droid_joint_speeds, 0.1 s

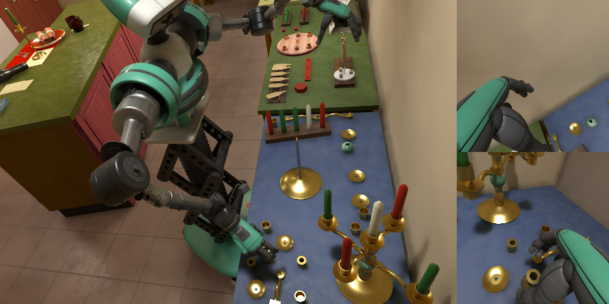R joints -53 104 -10 121 164 47 -9, 327 -392 103, 31 28 -91, 65 -76 -1, 60, tips 15 9 124, 24 85 125, 6 84 125, -10 40 66, -21 39 59. L joints 70 32 -41 99 45 -103 40, 545 151 477, 0 0 -100, -100 0 0, 96, tips 15 12 123, 24 -105 124, 6 -106 125, -10 -40 66, -21 -39 60. Torso joints 380. Base. Camera 503 -861 1022, -29 65 -70, 96 20 -22

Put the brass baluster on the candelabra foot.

[-0.55, -0.21, 0.55, -0.16, -0.07, -0.06, -0.14, 0.47, 0.000, 0.000, 0.000, 0.000, 0.000, 0.000, 0.000, 0.000, 0.000, 0.000, 0.000, 0.000, 0.000, 0.000, 0.000, -0.02, 0.00, 0.01, -0.01, -0.01, 0.02, -0.01, 0.00, 0.000, 0.000, 0.000, 0.000, 0.000, 0.000, 0.000, 0.000, 0.000, 0.000, 0.000, 0.000, 0.000, 0.000, 0.000, 0.007, 0.000, 0.000, 0.00]
